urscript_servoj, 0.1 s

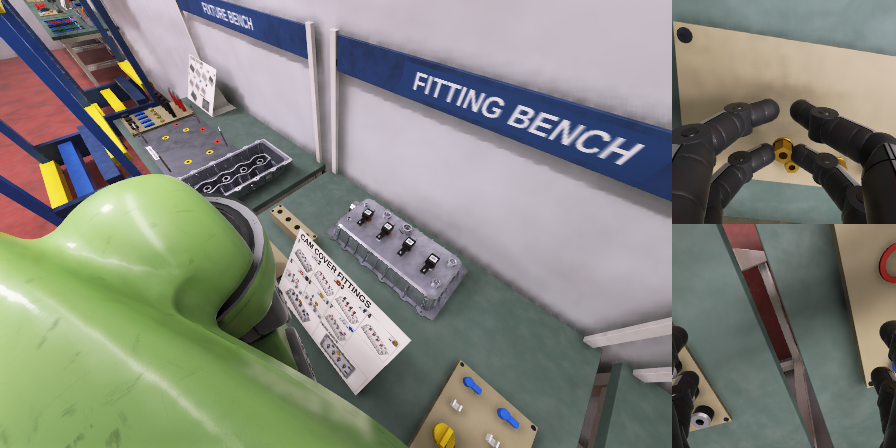R joints 77 -54 95 68 126 141 -17, 147 -493 168, 0 0 -100, 42 91 0, 126, tips 18 -74 147, 18 74 147, -18 74 147, -18 -74 147. L joints 66 -25 67 52 38 -115 -118, 233 539 33, 0 0 -100, 1 100 0, 7, tips 18 11 147, 18 -11 147, -18 -13 148, -18 13 148. Torso joints 841. Base. Head 38 53. Camera 89 46 806, 47 37 -80, 61 -79 0
servoj([1.3515, -0.9355, 1.6558, 1.1911, 2.1909, 2.4561, -0.2934]) # right
rq_move(0) # right
set_thumb([0.018, -0.074, 0.147]) # right
set_index([0.018, 0.074, 0.147]) # right
set_middle([-0.018, 0.074, 0.147]) # right
set_ring([-0.018, -0.074, 0.147]) # right
servoj([1.1478, -0.4439, 1.1737, 0.9055, 0.6598, -2.0003, -2.0665]) # left
rq_move(242) # left
set_thumb([0.018, 0.011, 0.147]) # left
set_index([0.018, -0.011, 0.147]) # left
set_middle([-0.018, -0.013, 0.148]) # left
set_ring([-0.018, 0.013, 0.148]) # left
set_torso([0.841])
set_base([0.000, 0.000, 0.0000])
set_head([0.6616, 0.9248])

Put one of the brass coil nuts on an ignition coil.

servoj([1.1435, -0.4409, 1.1753, 0.9019, 0.6617, -2.0034, -2.0610]) # left
rq_move(241) # left
set_thumb([0.018, 0.011, 0.146]) # left
set_middle([-0.018, -0.009, 0.146]) # left
set_ring([-0.018, 0.009, 0.146]) # left
set_base([0.000, 0.000, -0.0002])
set_head([0.6593, 0.9244])
